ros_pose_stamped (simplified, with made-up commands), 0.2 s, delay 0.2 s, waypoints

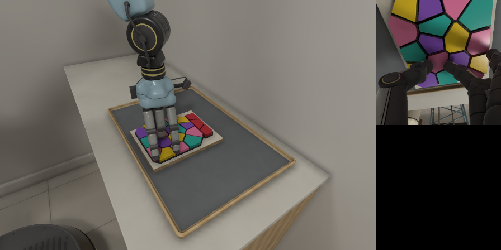R 648 12 58, 0 1 -100, -16 -99 -1, 19, tips 0 -22 176, 30 95 176, 0 20 179, -30 108 171. Camera 509 -448 444, 37 70 -62, 89 -45 2
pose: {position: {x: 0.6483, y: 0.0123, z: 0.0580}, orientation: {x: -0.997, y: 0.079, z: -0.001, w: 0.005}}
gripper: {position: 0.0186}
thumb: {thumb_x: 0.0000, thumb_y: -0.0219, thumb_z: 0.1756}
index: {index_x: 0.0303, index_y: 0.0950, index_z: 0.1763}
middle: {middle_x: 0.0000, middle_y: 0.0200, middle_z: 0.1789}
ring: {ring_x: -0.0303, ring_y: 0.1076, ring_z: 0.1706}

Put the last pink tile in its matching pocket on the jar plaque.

pose: {position: {x: 0.6484, y: 0.0122, z: 0.0633}, orientation: {x: -0.997, y: 0.073, z: -0.002, w: 0.003}}
gripper: {position: 0.0682}
thumb: {thumb_x: 0.0000, thumb_y: -0.0496, thumb_z: 0.1759}
index: {index_x: 0.0303, index_y: 0.1160, index_z: 0.1642}
middle: {middle_x: 0.0000, middle_y: 0.0473, middle_z: 0.1783}
ring: {ring_x: -0.0303, ring_y: 0.1218, ring_z: 0.1595}
